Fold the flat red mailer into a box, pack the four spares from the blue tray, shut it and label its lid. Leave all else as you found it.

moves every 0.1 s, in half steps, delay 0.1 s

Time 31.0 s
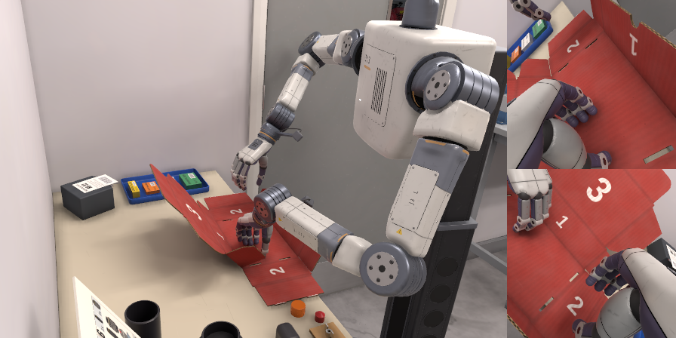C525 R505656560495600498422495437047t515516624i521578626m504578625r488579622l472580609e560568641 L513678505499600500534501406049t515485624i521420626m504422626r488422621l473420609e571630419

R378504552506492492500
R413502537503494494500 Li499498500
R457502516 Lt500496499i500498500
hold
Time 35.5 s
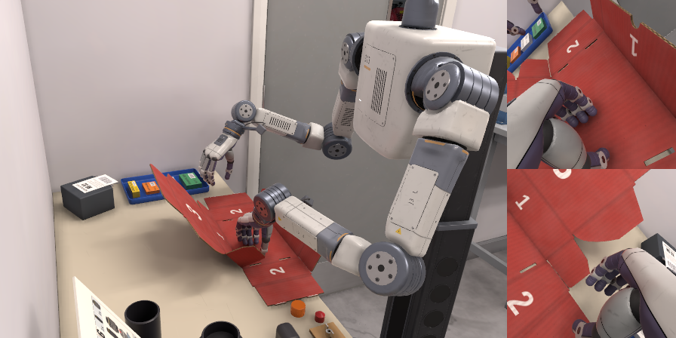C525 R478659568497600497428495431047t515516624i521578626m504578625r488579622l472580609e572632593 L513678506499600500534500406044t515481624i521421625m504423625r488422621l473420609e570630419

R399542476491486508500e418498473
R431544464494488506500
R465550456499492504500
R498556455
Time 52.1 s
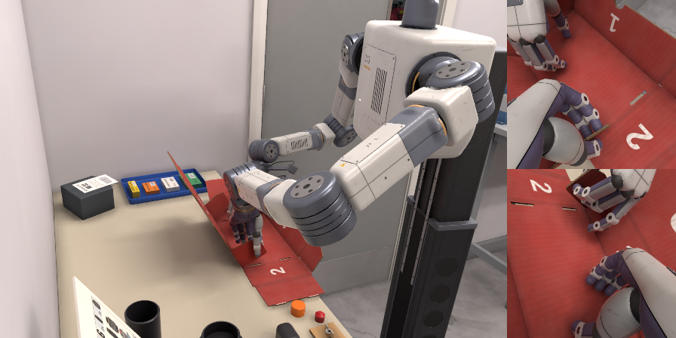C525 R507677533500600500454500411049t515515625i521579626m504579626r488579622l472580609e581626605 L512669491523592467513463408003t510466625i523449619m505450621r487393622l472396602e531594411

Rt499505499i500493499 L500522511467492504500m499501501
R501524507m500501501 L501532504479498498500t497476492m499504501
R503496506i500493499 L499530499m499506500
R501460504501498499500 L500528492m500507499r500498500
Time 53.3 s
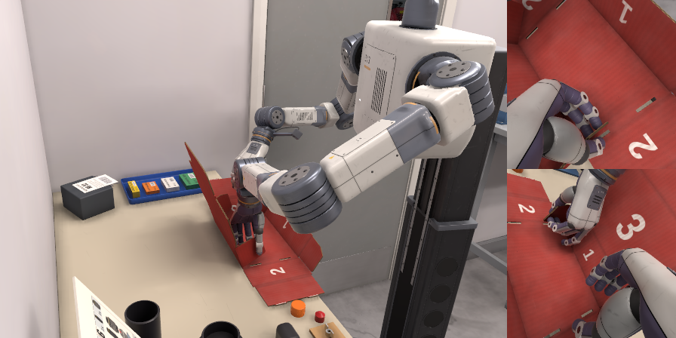C525 R509654549494599491451489414046t515516624i521577625m504578625r488579622l472580609e588613620 L512671494519587455524452416004t514466625i523446620m505449623r488397622l472396602e527594419

R498492636476514515500e593458504
R497504637476516515500
R495518636477518517500
R492534633477520517500
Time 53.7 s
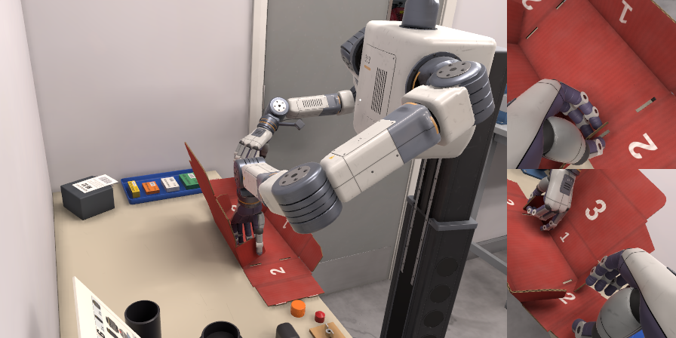C525 R509652577481595474445468423046t515516624i521577625m504578625r488579622l472580609e609604621 L512671494519587455524452416005t514466625i523446620m505449623r488397622l472396602e527594419

R491552617480518517500
R489566597483516514500
R491578565490514510500
R494582534496510504500
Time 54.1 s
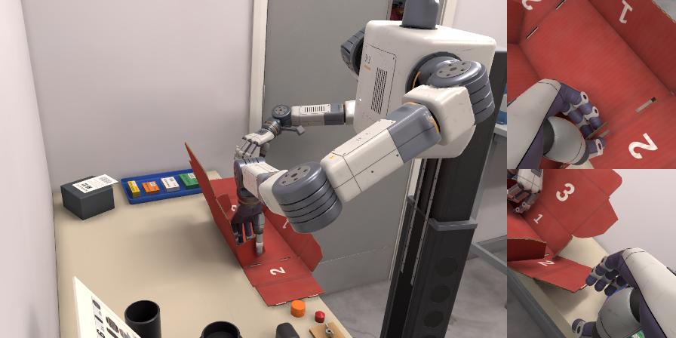C525 R507659597469588465441453434046t515516624i521577625m504578625r488579622l472580609e610611614 L512671494519587455524452416005t514466625i523446620m505449623r488397622l472396602e527594419

R496586513499506501500
R494584506500504500500
R494562503
hold
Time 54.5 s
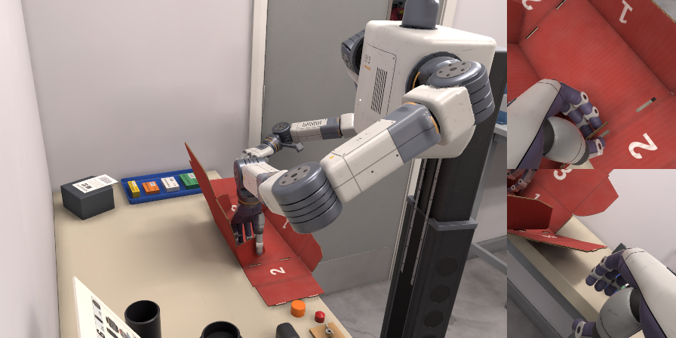C525 R507675601465586464439450439046t515516624i521577625m504578625r488579622l472580609e606619607 L512671494519587455524452416005t514466625i523446620m505449623r488397622l472396602e527594419

R497508500
hold
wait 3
R494502500
hold
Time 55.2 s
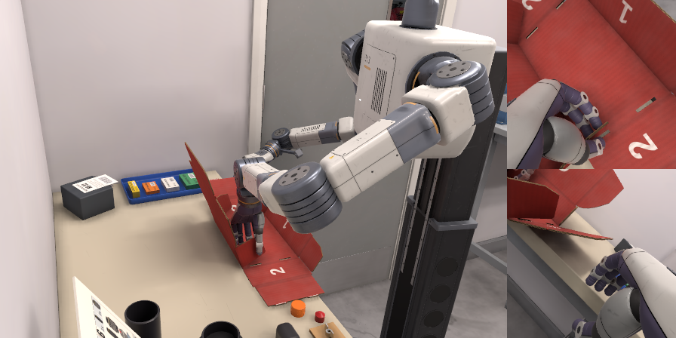C525 R507678601465587465439450439046t515516624i521577625m504578625r488579622l472580609e605620606 L512671494519587455524452416005t514466625i523446620m505449623r488397622l472396602e527594419

hold
R496502501
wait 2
R497500483t500490500i500510500m500509500r500509500l500509500e508498500
R499498465t500478500i500522500m500519500r500516500l500519496e517498495
R499494453t500479500i500519501m500520500r500520500l500518494e521498490
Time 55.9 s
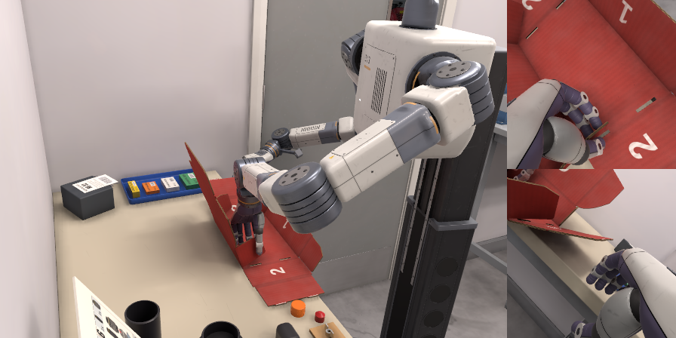C525 R507678600465587465439450439058t515511625i521584625m504584626r488584622l472588610e605620606 L512671494519587455524452416005t514466625i523446620m505449623r488397622l472396602e527594419

R501488455499502499500t500486499m500514499r500515500
R503474460496502499500i500504500
R506462463t500498500
R509454466494500497500i500502499m500501500
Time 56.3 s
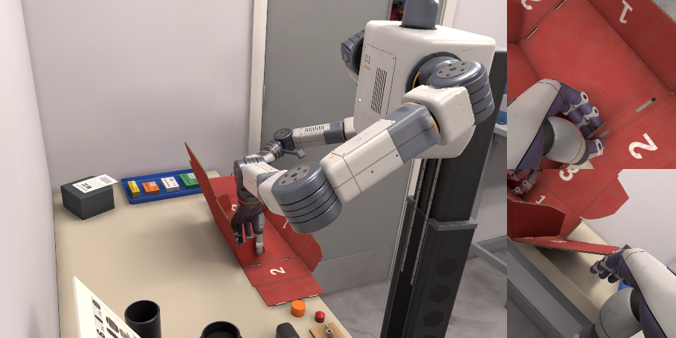C525 R508673591465586464438449440095t515492624i521601626m504602625r488602622l472602604e611619604 L512671494519587455524452416005t514466625i523446620m505449623r488397622l472396602e527594419

R509454466494500497500
R509458463493500496500
R512464458493500496500i500501500
R513468454490502496500
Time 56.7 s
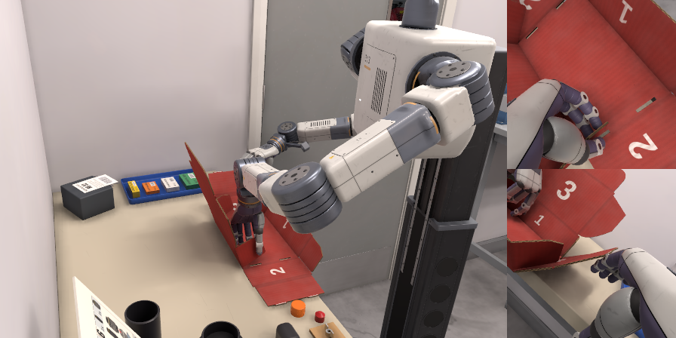C525 R510665585466586461437449442095t515492624i521602625m504602625r488602622l472602604e615616605 L512671494519587455524452416005t514466625i523446620m505449623r488397622l472396602e527594419

R515472452490502496500e526488495
R515478449487502496500e527490491
R516482448489504497500
R518488447489506497500
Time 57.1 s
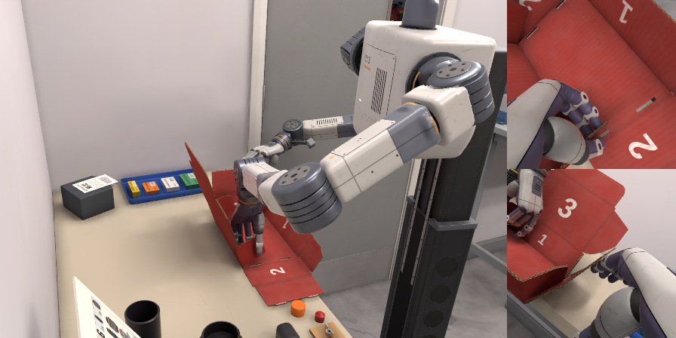C525 R515660574468583455434446447095t515492624i520601626m504602625r488602622l472602604e621614603 L512671494519587455524452416005t514466625i523446620m505449623r488397622l472396602e527594419

R521492447489508500500 L502526487489502491500
R519500456487512504500 L506530486493500501500
R517508466489516511500i501501500 L510538485497498511500
R516512473487520515500e538508427 L513542485500498517500
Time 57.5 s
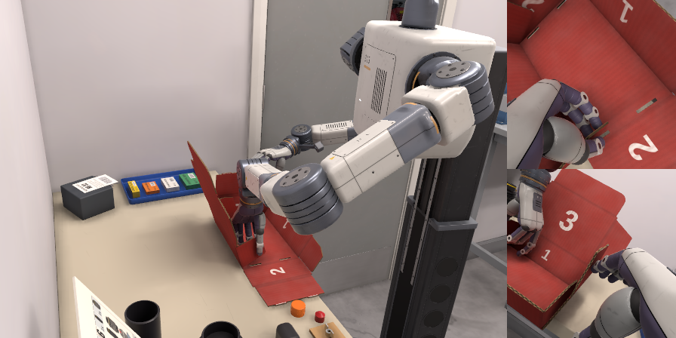C525 R518658566464580452432442455095t515492624i520602625m504602625r488602622l472602604e627614596 L513672494516589457527454415003t514465625i523446620m505449623r488397622l472396602e528594419

R516512473488520517500e536502437 L513546485501496518500
R512512475493522513500i502499500e533492448 L512548483501496518500m499501499r500495499
R507510473496526507500e535490447 L510550485501496518500r499494499
R508506470499530501500e536486434 L510552485501496518500m499502498r500494499
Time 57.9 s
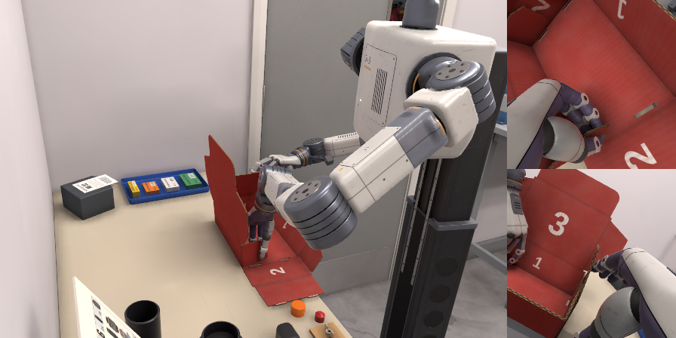C525 R522660561448572454432432471096t515492624i521603625m504602625r488602622l472602604e635614581 L515675494496593464539468414000t512462624i523448620m504449622r488398621l472396602e534599412

R506504469500530500500e535488424 L509552483503496517500t497479492r500495500
R500502477501520499500i501498501 L504548485498498507500t497478491r501496500
Lt499476491m500502500
L497538489
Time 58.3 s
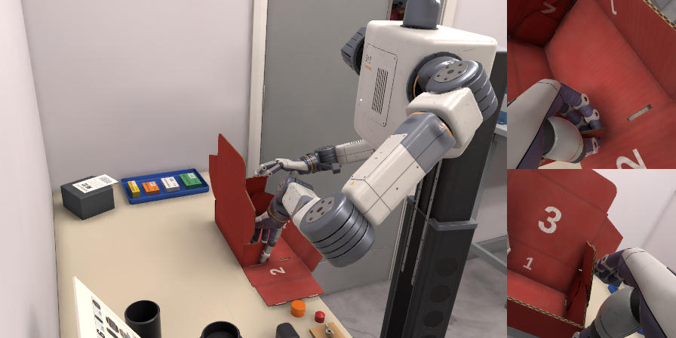C525 R523660557442572462429432482095t515492624i521602625m504602625r488602622l472602604e640612571 L516678494484594469544479413000t508463624i522451618m504450621r487396621l472396602e539603408

L497536489489500489500
hold
hold
R485502493500498503500t500512500i500489500m500488500r500490500l500491504
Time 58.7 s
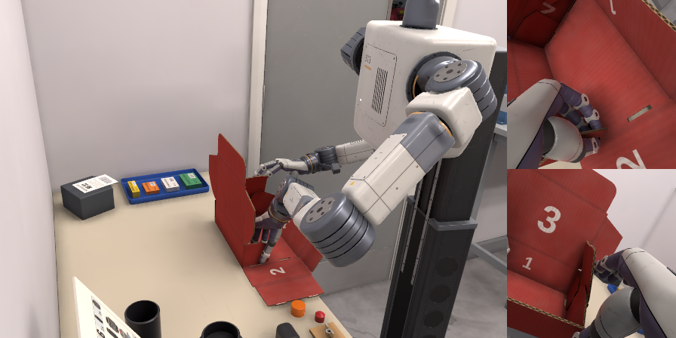C525 R523660557441572462429432482095t515492624i521602626m504602625r488602622l472602604e640612571 L516678494484594469544479413000t508463625i522451618m504451621r487397621l472396602e539603408

R476500490498496507500m500487500
R473502490498498507500i500490499m500495500r500490499l500492503
R476502493499500504500t500496500i501496500m500497500r500497499
R479502493499500504500t500505500r500495500l500496501e490510498
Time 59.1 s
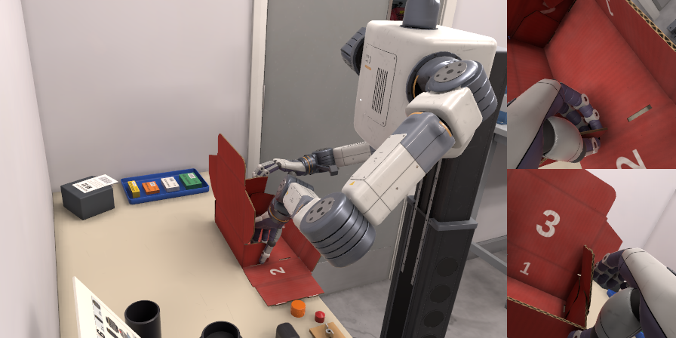C525 R520659556439569461432429482074t515502624i520591625m504592625r488591622l472592608e638614569 L516678494484594469544479413000t508463625i522451618m504451621r487397621l472396602e539603408

R478502491499500504500t501518500i501494501m500494500r500496500e490510504
R476502493500500506500t501530499i501488501m500493500e490510507
R476500493500502506500t501521499i501491501m500495500e490510504
R475500491500502506500t500512498i501491499m500493499r500496500l500496500e490510501
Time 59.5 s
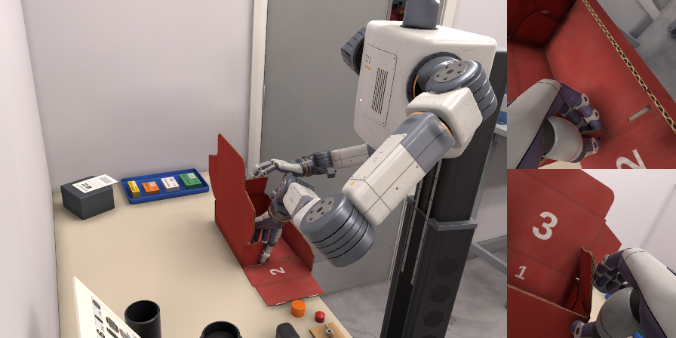C525 R517659555436566461434426484051t516519625i520585626m504585625r488587621l472589609e637616568 L516678494484594469544479413000t508463625i522451618m504451621r487397621l472396602e539603408

R476502490500502506500t500504499i501493499m500493500r500489500l500489500e487510498
R478502491t500501499i501496499m500495500
Rt501502500
Rt501501500i501498500
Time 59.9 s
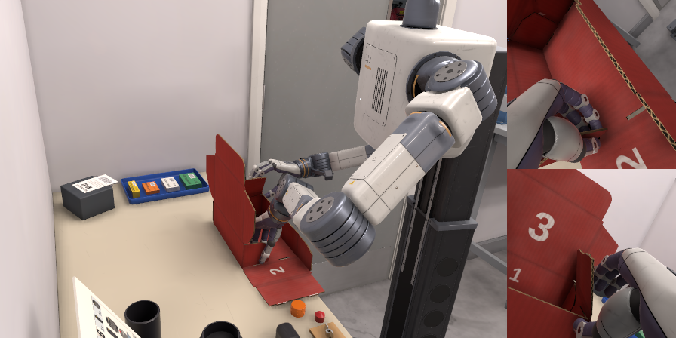C525 R515659554433564462436424485048t514517624i520581625m504578625r488577621l472578609e635617568 L516678494484594469544478413000t508463625i522451618m504451621r486396621l472396602e539603409

Rt501501500i501499500m500501500
Rt501500500i501500500
R485504493501486496500t501499500i501501500
R478506491504462485500m500501500
R472506488509444475500t502499500
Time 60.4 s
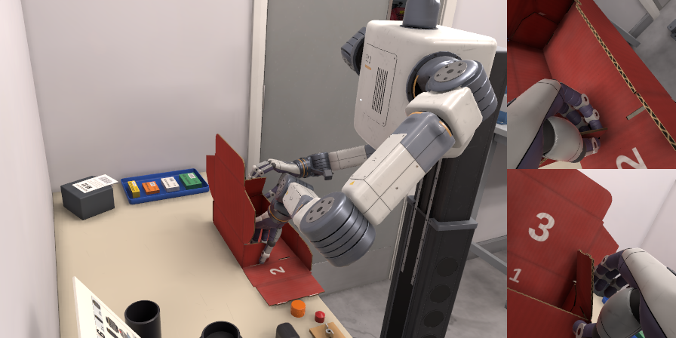C525 R515658554434564461436425484050t514515624i520581625m504578625r488576621l472578609e635617570 L516678494484594469544478413000t508463625i522451618m504451621r486396621l472396602e539603409

R472508485513442468500e398468713
R476512481522456471500t501501501e388450689
R481514477534470475500e379428674
R488512479538482482500e375416647
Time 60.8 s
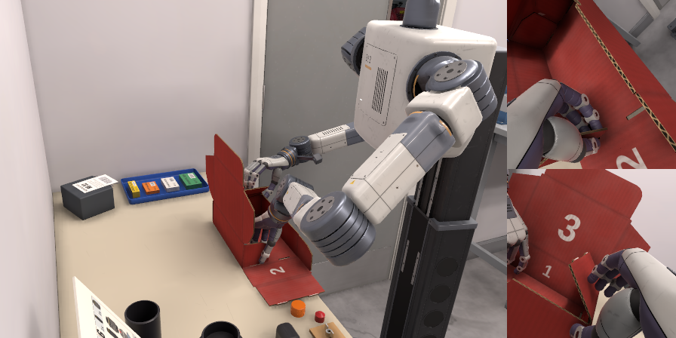C525 R513659552462578449434439456056t516509624i520582625m504579625r488576621l472578609e619612607 L516678494484594468545478413000t508463625i522451618m504451621r486396621l472396602e539603408

R489510486531490489500e394430603 L497536489
R490506487521494496500e438466546
R490504487517496497500e496516490
R492506489518498496500e532546455
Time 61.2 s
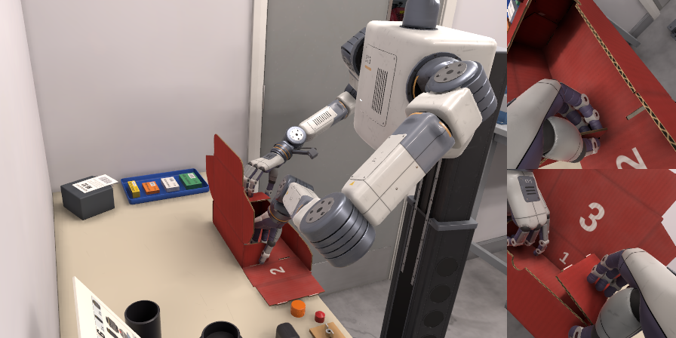C525 R513661549473589464434455440058t516508625i521582625m503579624r488576621l472578609e600599628 L516678494484594469544478413000t507463625i522451618m504451621r486396621l472396602e539603409

R492508491520498495500e536556445
R490510496517500495500e522542456
R489508497510500496500e507524476
hold
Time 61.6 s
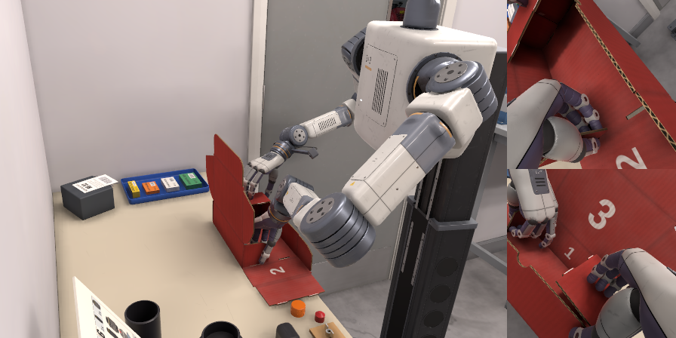C525 R513661548475593475433464435059t515507625i521582625m504579624r488576621l472578609e607608619 L516678494484594469544478413000t507463625i522451618m504451621r486396621l472396602e539603409

hold
R487516498510504487500
R484522498517508480500
R484526498517506480500
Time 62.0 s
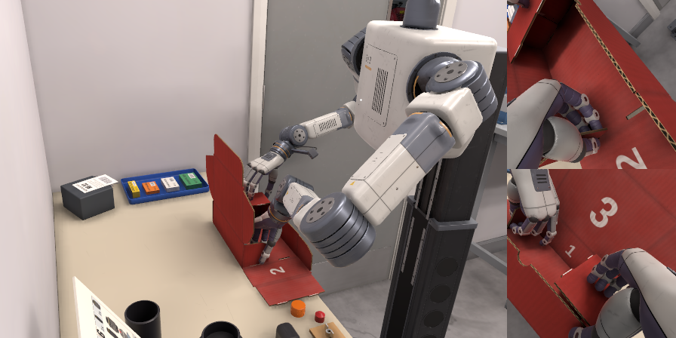C525 R513661548476594477432467434058t515507625i521582625m504579624r488576621l472578609e607609618 L516678494484594469544478413000t507463625i522451618m504451621r486396621l472396602e539603409

R487530501513500485500
R489534503507496487500
R490538504504496490500
R490538504504496490500
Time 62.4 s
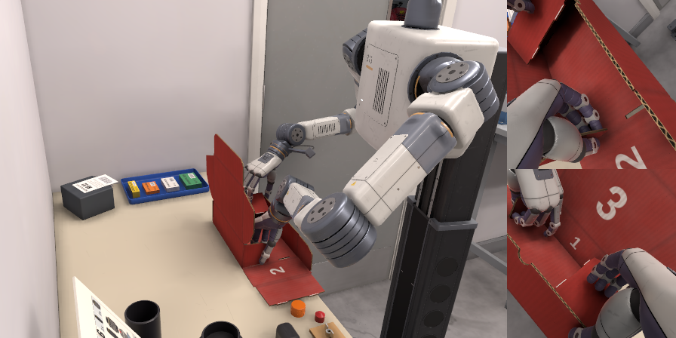C525 R512663547482597485430477433059t515506625i521582625m504579625r488576620l472578609e606615613 L516678494484594469544478413000t507463625i522452618m504450621r486395621l472396602e539603409

R489530503
hold
hold
R494520517502484493500
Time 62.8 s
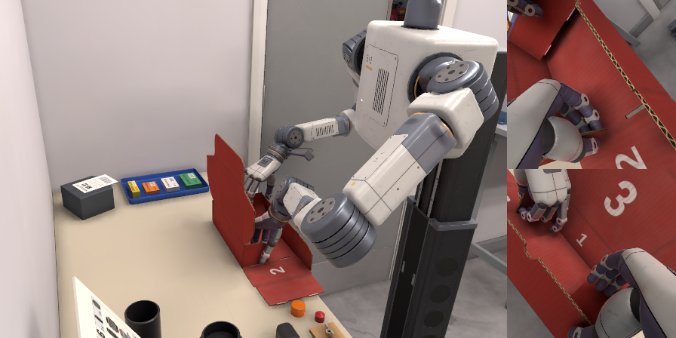C525 R513665547484598487431479431059t516507625i521582625m504579625r489578621l472578609e604615613 L516678494484594469545478413000t507463625i522452618m504450621r486395621l472396602e539603409

R497520525503468492500
R497520531503458492500e421436585
R495520530503456492500e421442568
R491518528503456492500r499500500e423452550
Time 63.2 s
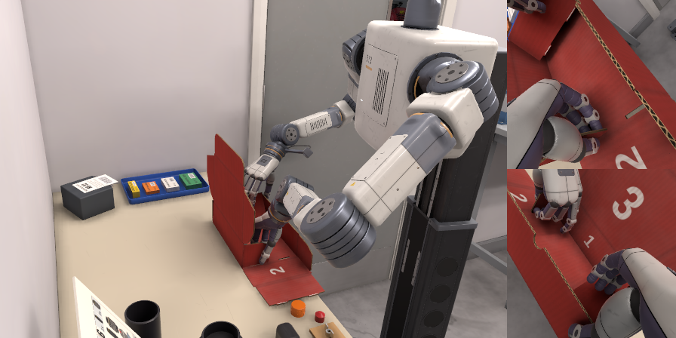C525 R513666550487598485446480418055t517511625i521582625m504579625r488582622l471579608e593605626 L516678494484594469544478413000t507463625i522452618m504451621r486395621l472396602e539603409

R487518527503460492500r499500500
R487518521503474492500r499500500
R490518513502488493500t499494500i500507501m500508501r499506500l502502501
Rt500492499i500507500m500511500l500513500
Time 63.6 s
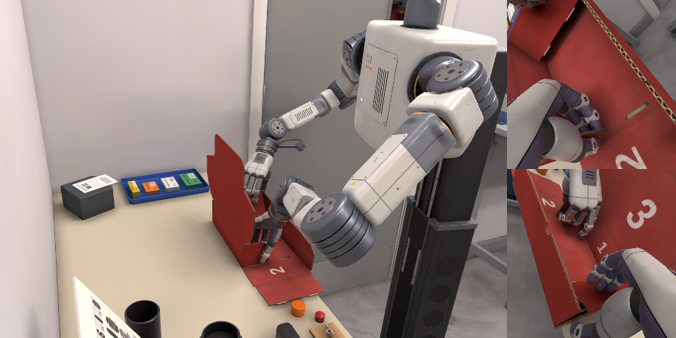C525 R513666553490598483465481409053t515512625i521582625m504579625r488585622l471579608e585600630 L516678494484594469544478413000t507463625i522452618m504451621r486395621l472396602e539603409

Rt500493500i500505500m500510500r499505500l500516498
Rt500497500l502511497
R489508503503498494500t500506500i500495500m500495500l502499500
R489506503503494494500t500505500i500495500m500495500r500499500l501500500
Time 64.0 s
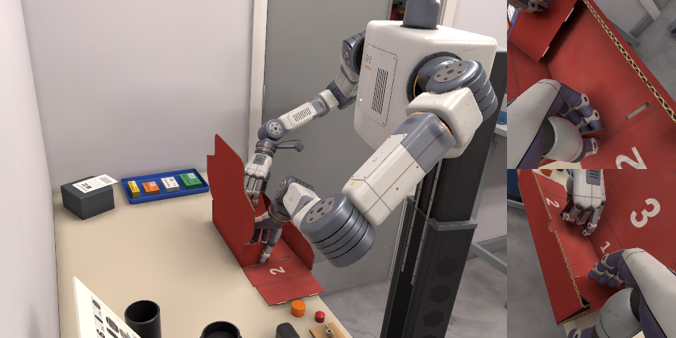C525 R513667553492598483466481408070t515505625i521589625m504591625r488593621l473592608e585601630 L516678494484594469544479413000t507463625i522452618m504451621r486396621l472396602e539603409

R487508504503492494500t500505500i500495500m500495500
R487510504504490496500t500504500i500495500m500501500
R486508503503488497500i500495500m500501500l499501500
R486508503503488497500t500504500i500495500
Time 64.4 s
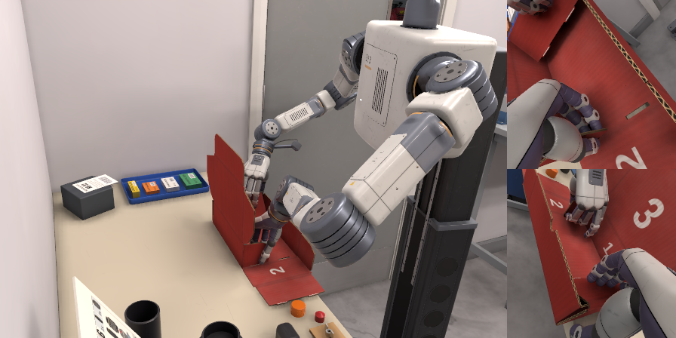C525 R512668553494598484471483406058t515511625i521581625m504588625r488593621l473592608e581601629 L516678494484594469544478413000t507463625i522451618m504451621r486396621l472396602e539603409

R484508501501490499500t500503500i500495500
R486508500501490499500t500503500i500495500
R486506500501490499500t500503500i501500500
R486506500503488497500t500503500i500501500
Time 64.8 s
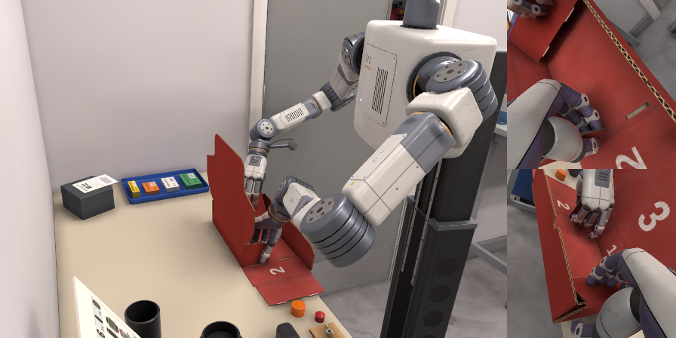C525 R511668553496599484477483404053t515515625i521577625m504589625r488593621l472592608e579602629 L516678494484594469544478413000t507463625i522452618m504451621r486396621l472396602e539603409

R486506500501488499500t500503500
R486508500501488499500t499503500
R486508500501486499500
R484508498504484499500t500503500
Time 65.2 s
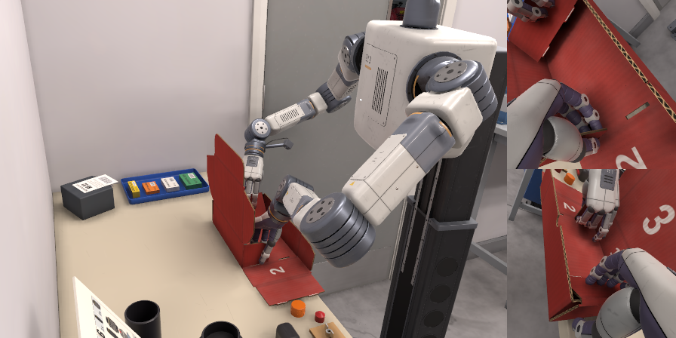C525 R510668553497599484485484402050t515518625i521578625m504589625r488592621l472592608e576604628 L516678494484594469544478413000t507463625i522451618m504451621r486396621l472396602e539603409

R484508498504484499500
R484510498504484499500t500502500
R484510498501484499500t500502500
R486510497503484500500t500502500
